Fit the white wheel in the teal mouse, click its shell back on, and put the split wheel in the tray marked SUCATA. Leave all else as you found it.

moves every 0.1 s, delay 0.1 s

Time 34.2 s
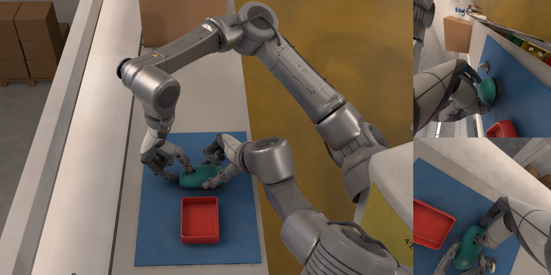C542 R482713454560580496421560508017t515526635i517572635m507547580r489543571e527659522 L498713454434575502504506400033t513486634i517421636m507452567r489454560e547648346

Lt502468493
R502503500t503515496 Lt502468493
R502499500t503516496 Lt502468493
R502492501500500503500 L502496499t502468493e504494503
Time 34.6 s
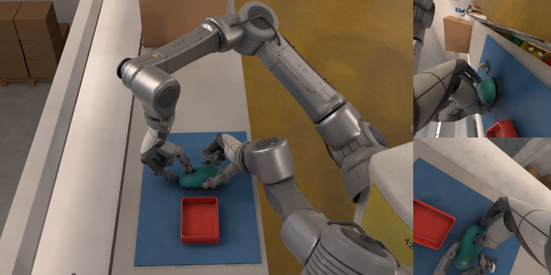C542 R482712454560580496421560508016t515528634i517572635m507547580r489543571e527659522 L498713454434575502504506400033t513486634i517421636m507452567r489454560e547648346

R502485501500500504500 L503493499t502468493e505492503
R501477503500500506500t501504499 L503489500t502468493
R499472506500500509500t500499501 L503486499t502468493
R497472510501500510500t498490503 L502485499t502468493
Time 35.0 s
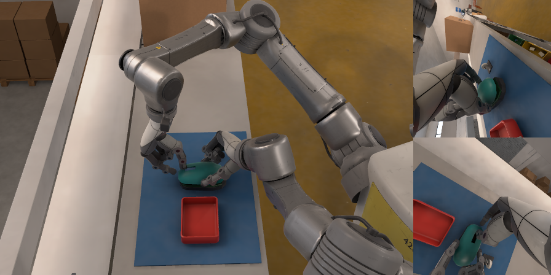C542 R481704455553585495416553508002t517541631i517572635m507547580r489543571e530657524 L498709454434575502504506400034t513486634i516421635m507452567r489454560e550643347

R496475513501500510500t498488503 L502484500t501467493
R496481512500500509500t498490502 L501487500t501467493
R496487510500500507500 L501490499t501468493
R498493505 L501494499t501468493
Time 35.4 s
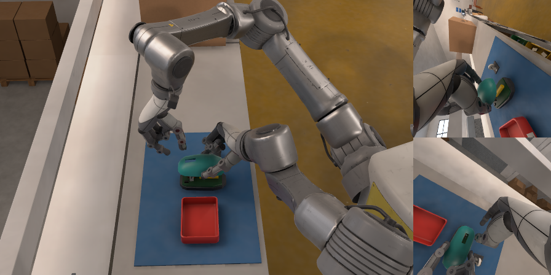C542 R479696460543590495410543509014t515530634i517572635m507547580r489543571e533657528 L498704455434575502504506400034t513486634i516421635m507452567r489454560e553639347

R500497502t500499500 Lt501468493
Lt501468493
L502499499t500468493
Lt500468493
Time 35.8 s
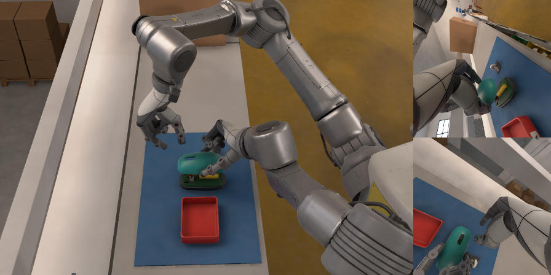C542 R478696461541591496409541509015t515529634i517572635m507547580r489543571e533657528 L498703454434575502504506400034t513486634i516421635m507452567r489454560e554638347

Lt500467493
R502498499500500501500 L502499499t500467493
L505499492t500468493
R502499499 L509499482t500468493
